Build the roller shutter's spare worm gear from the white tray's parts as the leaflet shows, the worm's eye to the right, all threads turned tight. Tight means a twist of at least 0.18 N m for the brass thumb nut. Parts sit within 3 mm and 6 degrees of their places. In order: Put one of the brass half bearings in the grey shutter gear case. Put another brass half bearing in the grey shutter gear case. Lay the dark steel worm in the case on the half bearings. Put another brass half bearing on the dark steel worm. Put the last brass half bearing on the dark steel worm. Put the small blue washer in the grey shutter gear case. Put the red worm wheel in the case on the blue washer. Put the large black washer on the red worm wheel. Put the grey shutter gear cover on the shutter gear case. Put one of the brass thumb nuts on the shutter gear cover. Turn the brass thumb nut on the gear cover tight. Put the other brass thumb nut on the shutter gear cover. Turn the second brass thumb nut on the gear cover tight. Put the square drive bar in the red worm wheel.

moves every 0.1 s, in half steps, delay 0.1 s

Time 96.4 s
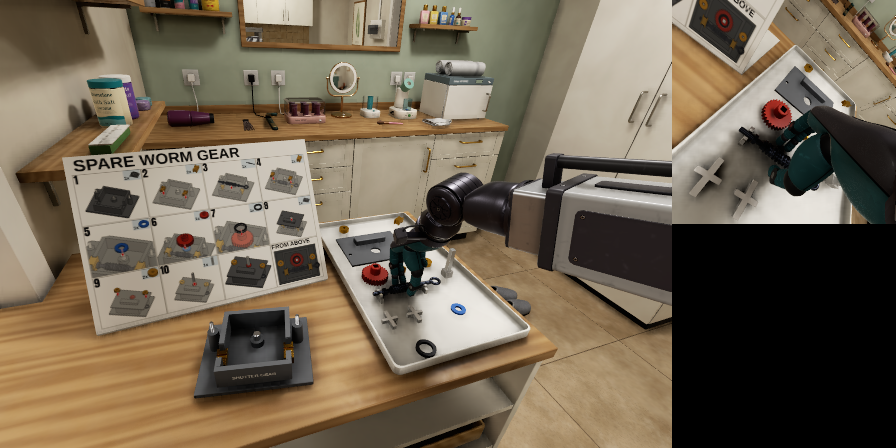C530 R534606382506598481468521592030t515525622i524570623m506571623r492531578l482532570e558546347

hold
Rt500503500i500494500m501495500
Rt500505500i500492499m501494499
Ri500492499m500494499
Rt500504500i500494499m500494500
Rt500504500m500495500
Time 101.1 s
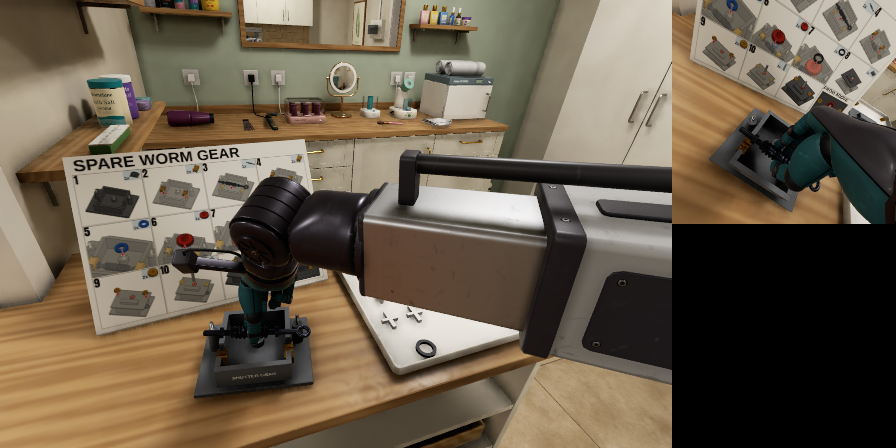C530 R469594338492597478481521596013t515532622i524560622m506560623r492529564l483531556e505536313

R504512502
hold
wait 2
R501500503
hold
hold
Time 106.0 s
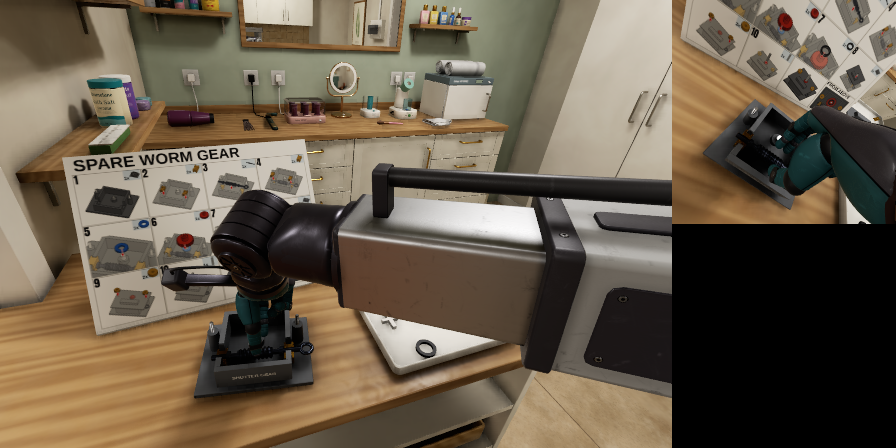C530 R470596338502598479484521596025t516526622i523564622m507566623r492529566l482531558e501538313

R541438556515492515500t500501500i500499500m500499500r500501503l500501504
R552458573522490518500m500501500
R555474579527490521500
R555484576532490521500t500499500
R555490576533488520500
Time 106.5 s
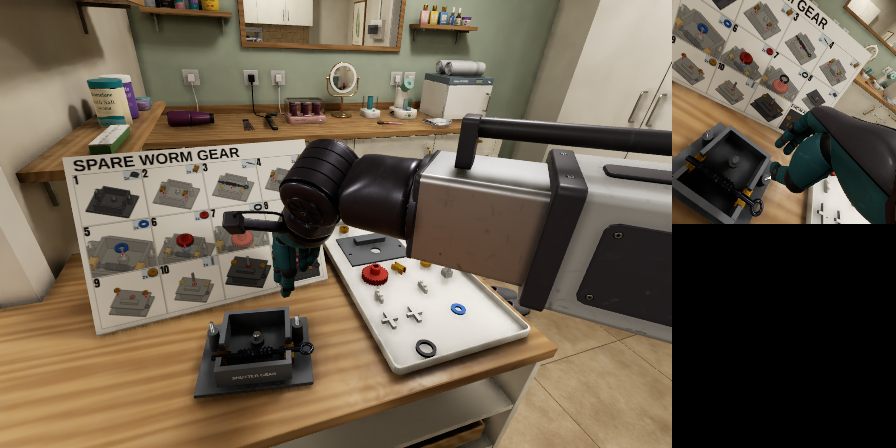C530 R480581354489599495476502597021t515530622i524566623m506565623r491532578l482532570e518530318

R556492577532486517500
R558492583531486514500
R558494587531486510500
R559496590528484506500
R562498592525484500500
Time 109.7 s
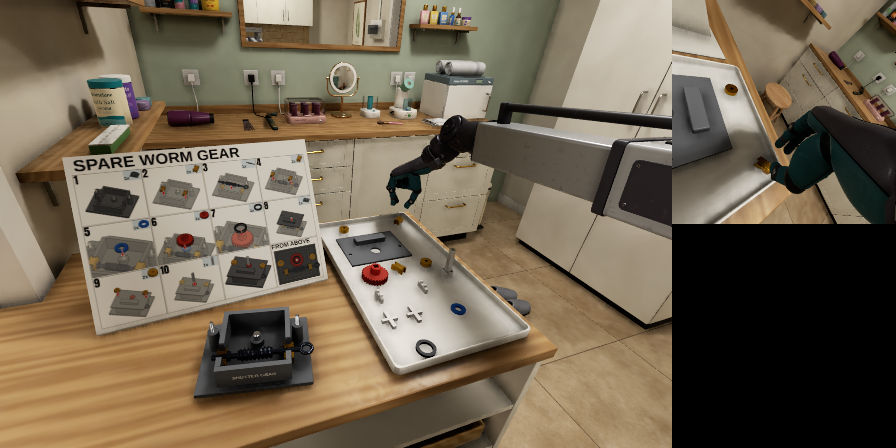C530 R542596455500600500418500557021t515530622i524566623m506565622r491532579l482532570e574542418

R498546495500498500500
R501532498
R502524501
R502518501
hold
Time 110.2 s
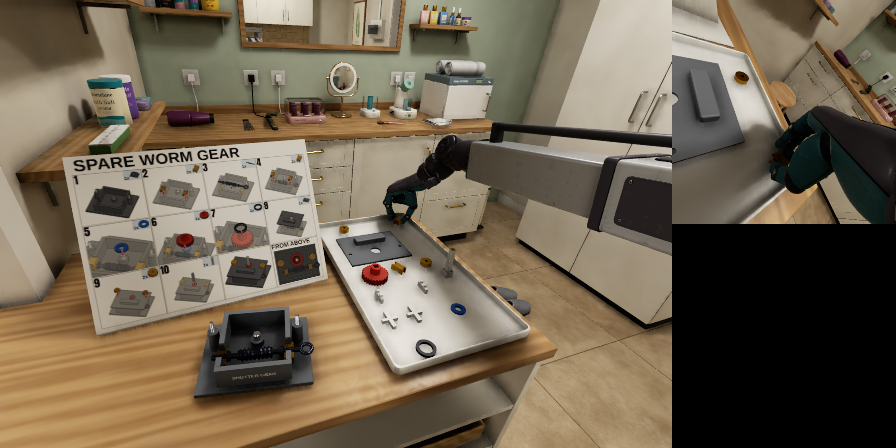C530 R541606454500600500417500556020t515530622i524566623m506564622r491532579l482532570e573551417

R502504501
Rm501503502
Rt500503501i500496500m500500502
Rt500504500i500495499m500498501
Rt500505500i500495499m500496500
Rt500505500i500496499m500495500
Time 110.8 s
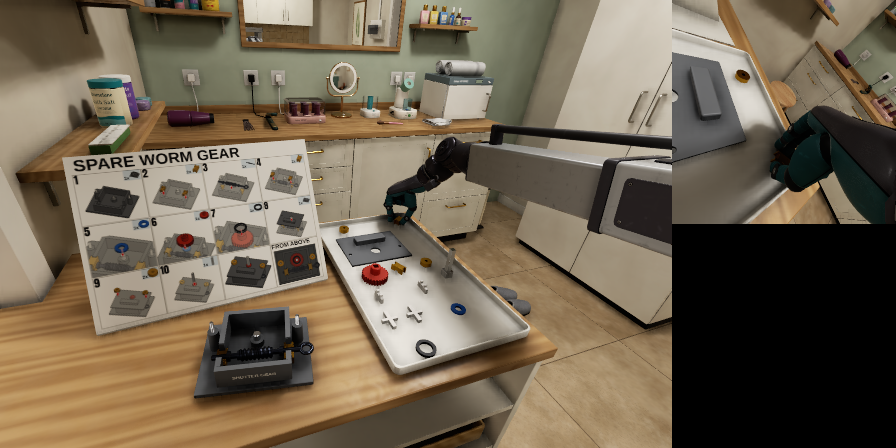C530 R541606454500600500417500556016t515532622i524563623m506562623r491532579l482532570e573553417

Rt499500500i500499500
Rt500501500i500502501m500499500
Rt500506497m500498498r500499498
Rt501511496i499499500m500496498r500499496l501499497
Rt501513495i499496499m500494497l501499496
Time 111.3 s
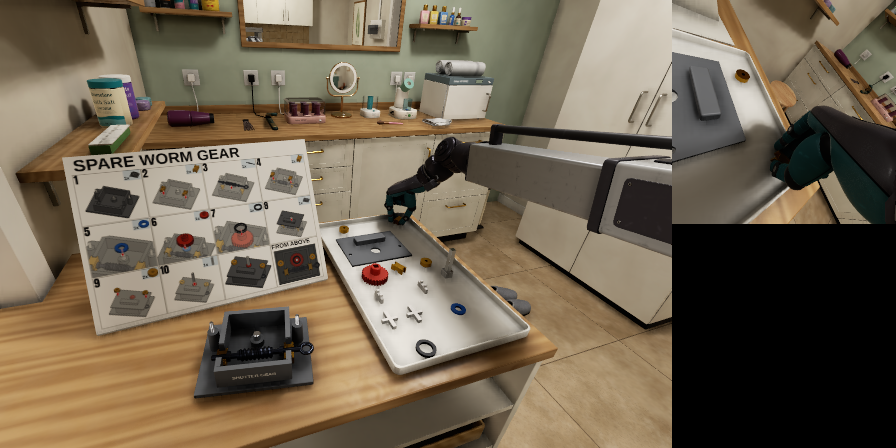C530 R541607454500600500417500556013t515533622i524562623m506560623r491531578l482532570e573553417

Rt500510497m499493497r500499496l502499496
Rt500510497i500495499m499491497r500499496l502500496
Rr500499496l501500496
Rr500499496l501499496
Ri499498499r500499496l500499496
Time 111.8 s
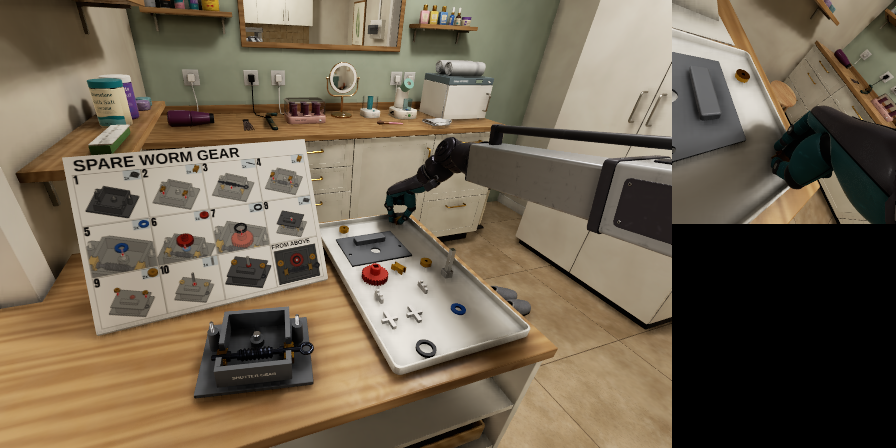C530 R541607454500600500417500556008t517536621i524560622m506560623r491530573l484531563e573553417

Rm500492496r500499496l500500496
R505498496t499505498i500499500m500496498r500500499l500500499
R507498488t500500499i500499500m500501500r500501502l500500502
R507498488t500499500i501500500l500500502
Ri500501500m500501500l500500502
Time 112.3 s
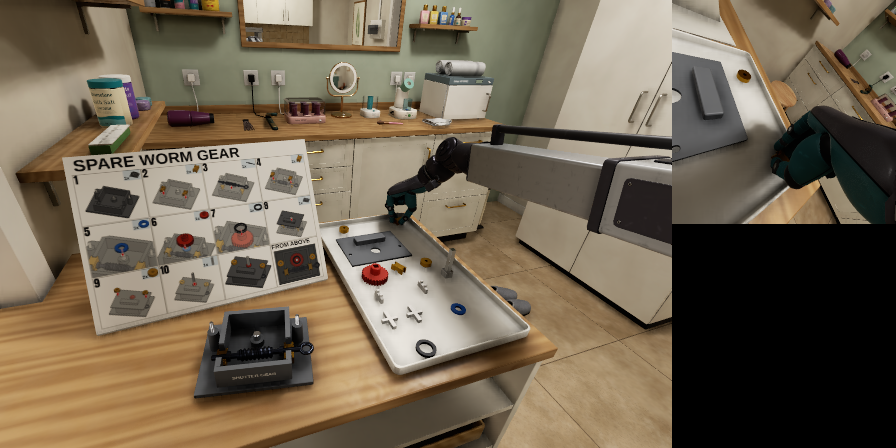C530 R542606452500600500417500556009t517536621i524560622m506560623r492529570l483530560e574552416

R503500499t500499500
Rt500499500i500502500m500501500
R502490501t500495500i500505501m500505500l500501501
R502472501t499493500i500507500m500507499r500500503l499501504
R505452503t499495500i500505500m500505499r500501503l499501505
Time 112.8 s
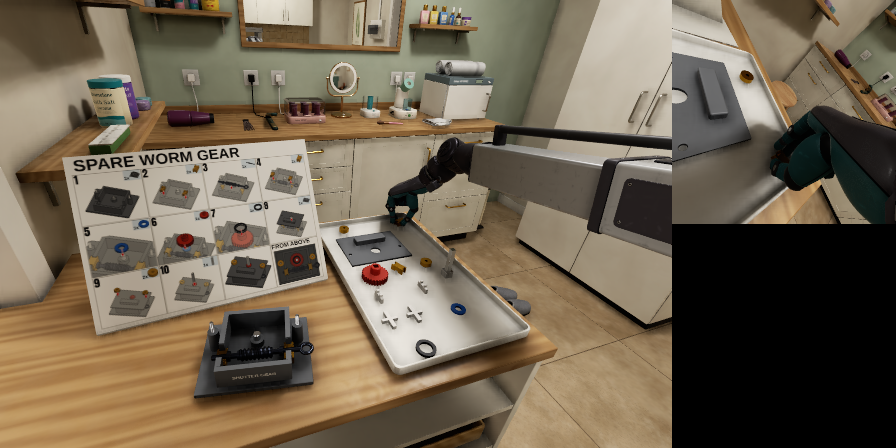C530 R542606452500600500417500556014t517533622i524562623m506563623r492530572l483530562e574552415

R507436508r500501503
R506440510t499499500r500501503l500501506
R507454508l500501504
R506474506r500500502
R503488504l500501502
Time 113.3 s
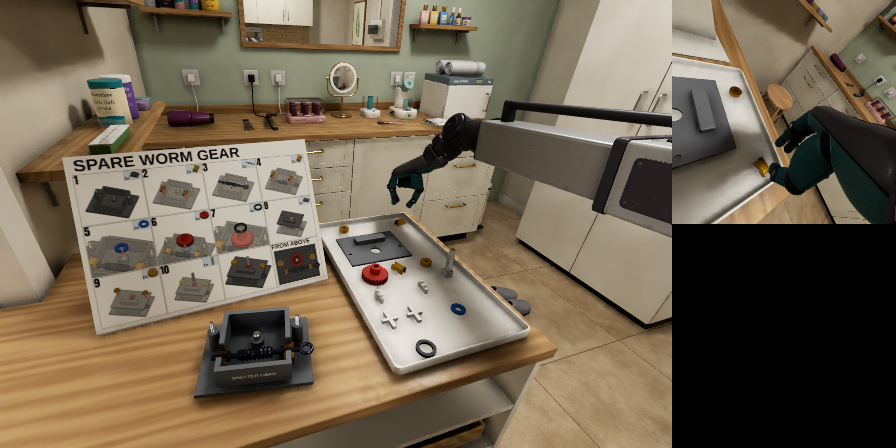C530 R543593453500600500417500556024t516528621i524567623m506568622r492531577l482532568e575540417

hold
hold
Rl500500501
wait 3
R503510499502506501500
R503522499502512501500
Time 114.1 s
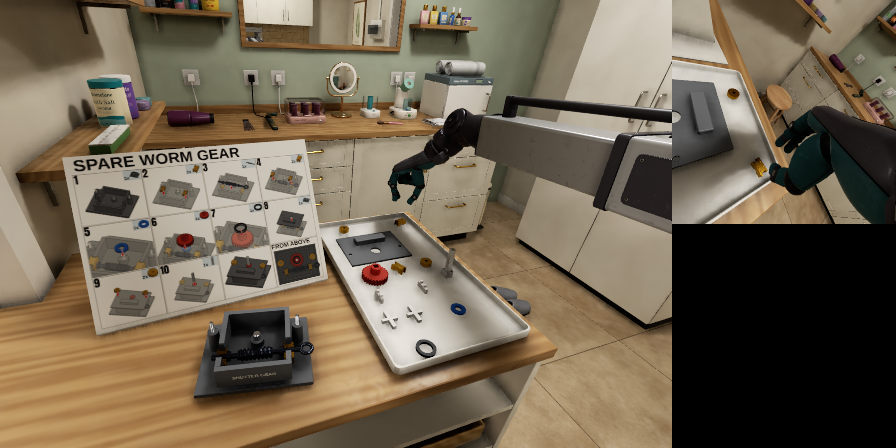C530 R543591453500600500417500556024t515528622i524567623m506568622r492531578l482532570e575539417

R501530498500520500500
R502532501500524500500
R502536501500528500500
R503536499500528500500
R501534498500520500500
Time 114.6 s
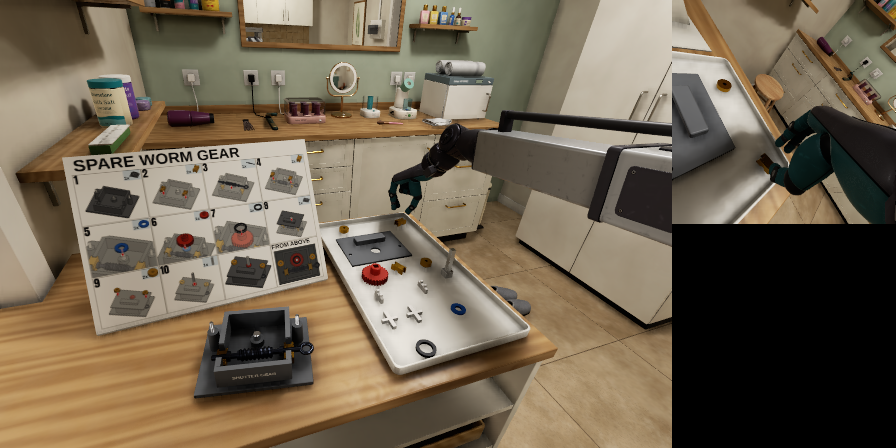C530 R544599453500600500430500571024t515528622i524567623m506568622r492531578l482532570e573546412

R501532498500512500500
R502526501
R502518501
hold
hold
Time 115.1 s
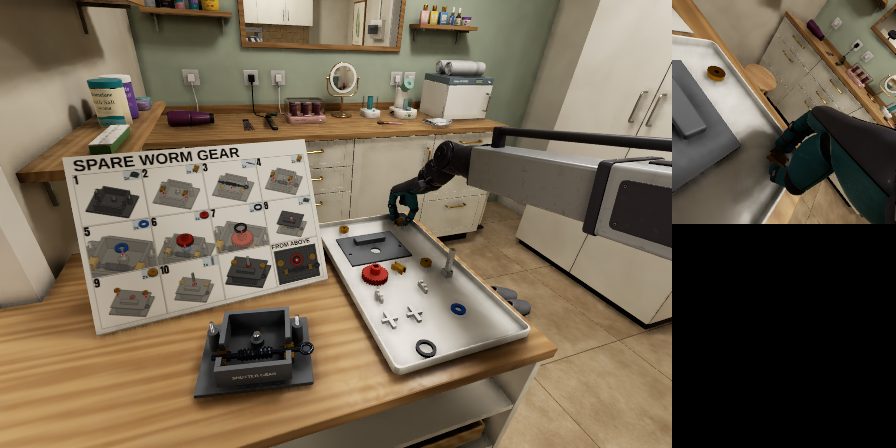C530 R543606453500600500437500578024t515528622i524567623m506567622r492531578l482532570e571552410

Rm501501501
Rt500502500i500498500m500499501
Rt500504500i500496500m500497500
Rm500496500
Rt500504501i500496500m500495500
R502500501t500503500i500496499m500496500
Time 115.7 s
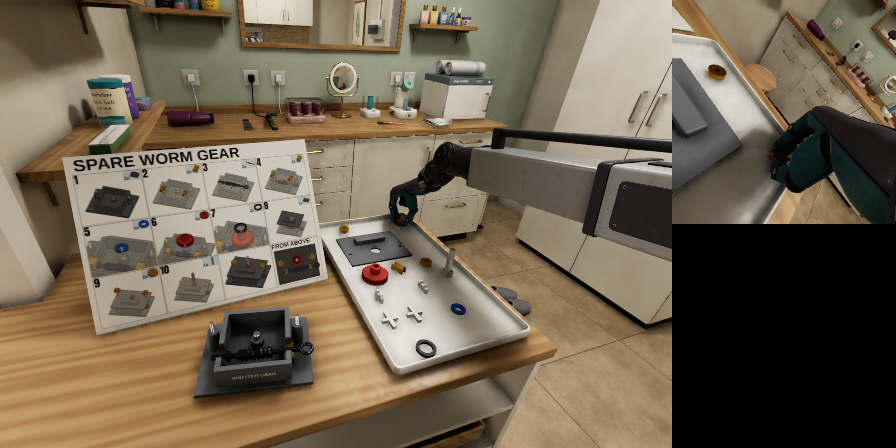C530 R543607453500600500437500578017t516531622i524564623m506564623r492531578l482532570e571553410

Rt499504500i500496499m500496500
Rt499505500m500495500
Rt499500500i500503501m500498500
Rt501504498i499501500m500499499r500500499
Rt501509496i499499499m500497497r500499496l501499497
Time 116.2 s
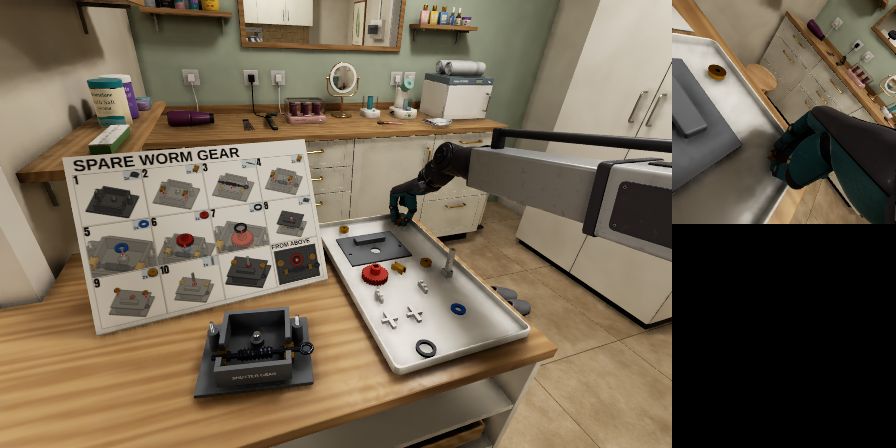C530 R543607453500600500437500578014t515533623i524562623m506560623r492531578l482532570e571553410

Rt502513495i499495499m500495497l502499496
Rt501510496m500494497r500499496
R502498501r500499496l502500496
R502494501m499493498r500499496l501499496
R502488501r500499496l501499496
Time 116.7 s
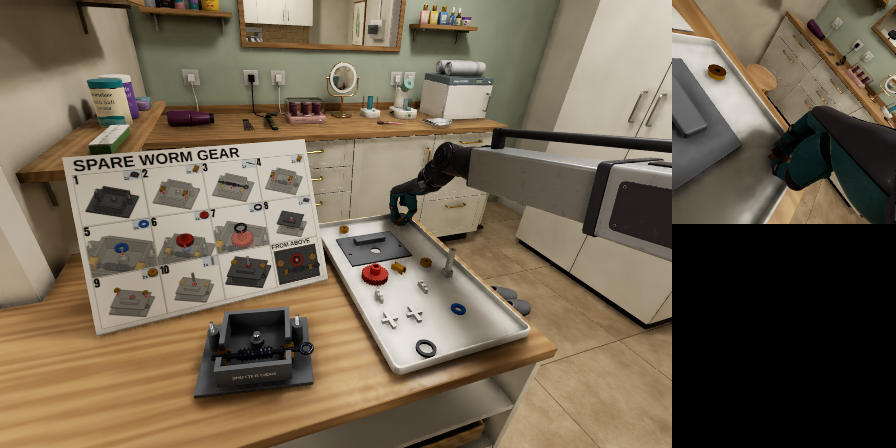C530 R543607453500600500437500578011t516535621i524562623m507560622r492530574l483531565e571553410

R502484501r500499496l501499496
R502480501r500499496l501500496
R502478501r500499496
R502482501m500494497r500499496l500500498
hold
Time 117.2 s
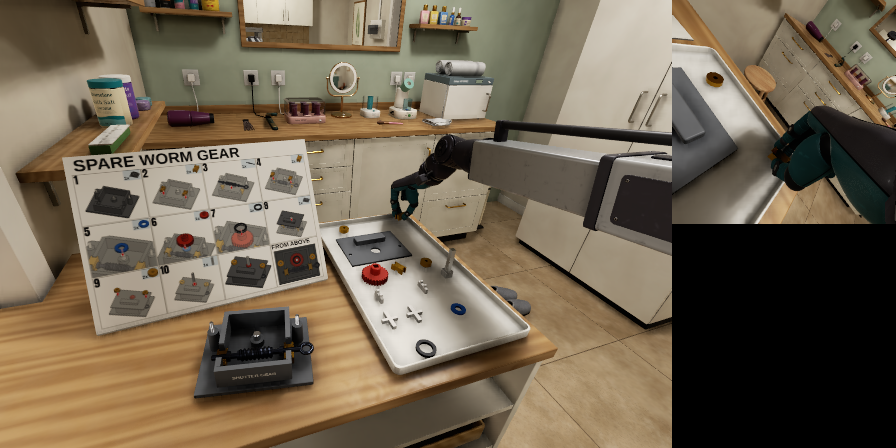C530 R543603453500600500437500578011t516535621i524562623m506560623r492528569l484530559e571549410

Rt500509497r500500496l500501499
hold
hold
hold
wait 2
R503480499
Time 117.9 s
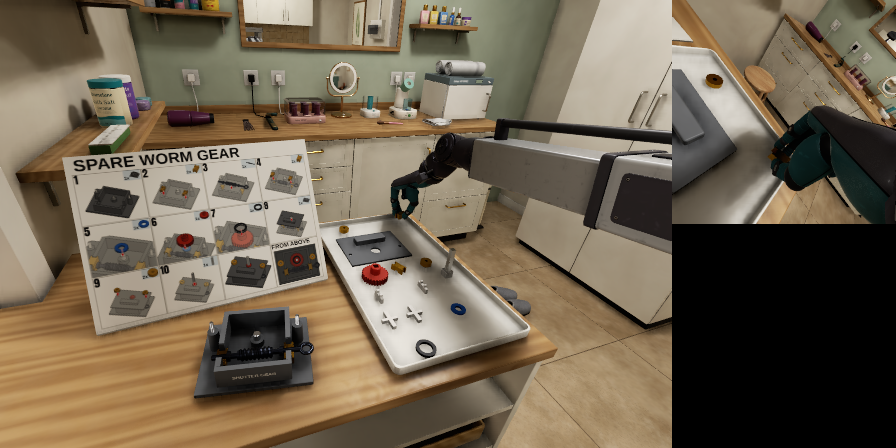C530 R543602453500600500437500578011t516535621i524562623m506560622r492528565l483531557e571548410

R503458499
R499434497
R492418489504498502500
R475424462508492506500
R456440434513486509500
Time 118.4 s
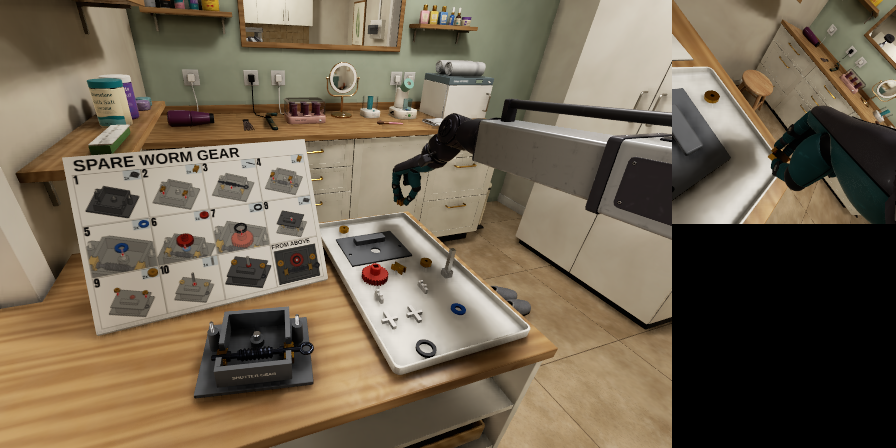C530 R543589452499600501437499578011t516535621i524562623m506559622r492528565l483531557e571537408

R445458416519482512500
R441472410523480512500
R441482410525478513500
R441486410525476513500
R441488410524476510500
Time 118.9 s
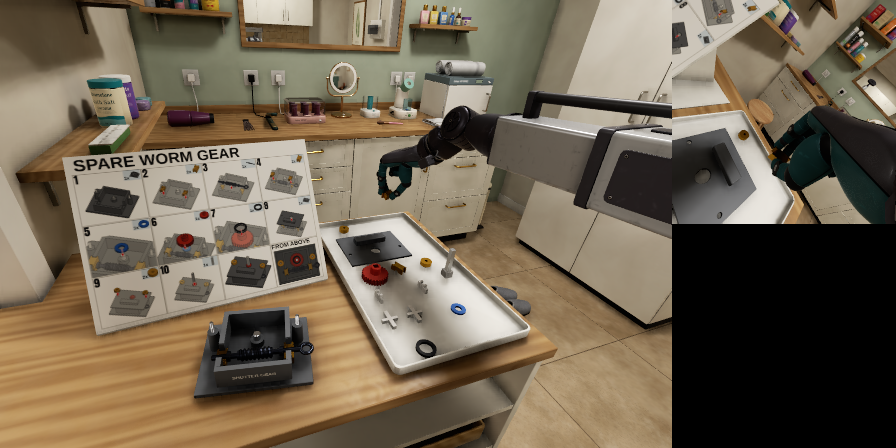C530 R529578433490598516427481566011t516535621i523562623m506559622r492528565l483531557e566533383

R439488409520474509500
R439492411515472506500
R438494413512472502500
R438496413509472500500
R438496413505470498500
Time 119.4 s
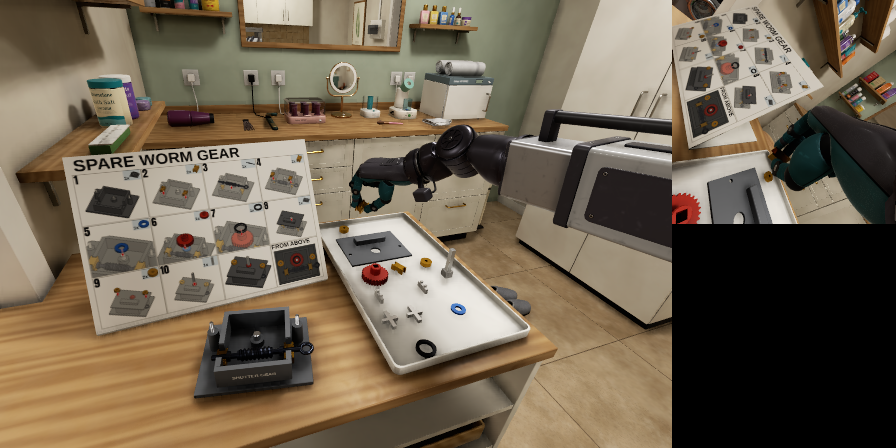C530 R510575406476592532415465539011t516535621i523562623m506559622r492528565l483531557e560536361

R437498414501470498500
R437502414499470497500
R437504414497470496500
R437506414491470495500
R438508417486470497500
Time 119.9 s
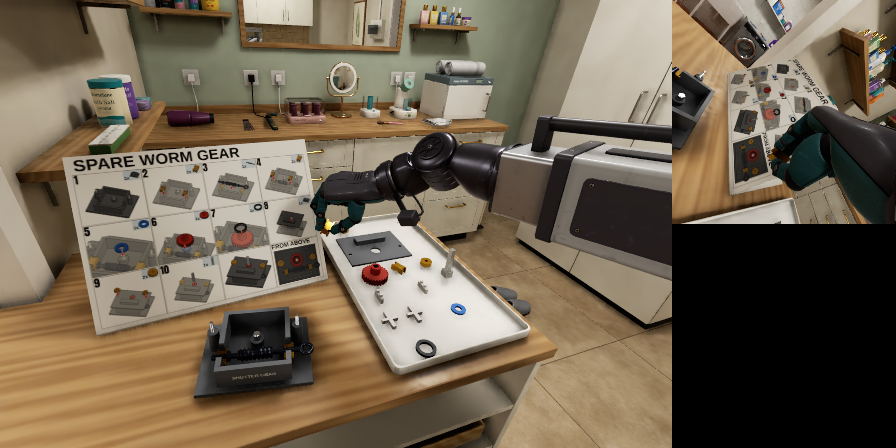C530 R493575382471592527407467514011t516535621i523562623m506559622r492528565l483531557e550535349

R437510419481468497500
R437512419477470497500
R437514419472472497500
R438516420470472500500t499509498r500501498
R437520422470472500500
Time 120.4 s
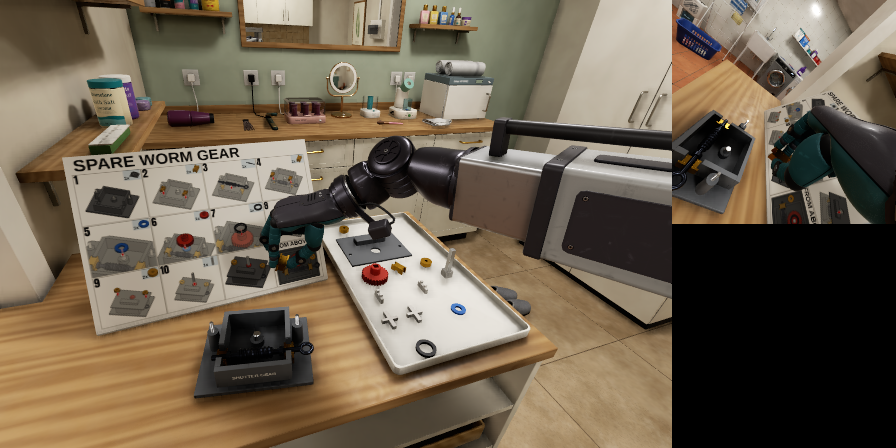C530 R475578358471596503405471494011t516535621i523562623m506559622r492528565l483531557e534536344

R438530424472476501500
R444542430476480503500
R463552451485486503500
R478556473492492502500
R492548489
